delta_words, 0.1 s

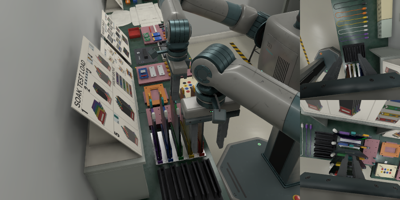R 29 599 707, -8 100 -1, -14 0 99, 15. L 99 539 415, 0 100 0, -99 0 -14, 60. Camera 893, -7 65 75, 99 11 0

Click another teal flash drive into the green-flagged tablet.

R left 1 down 2 close 15 L right 0
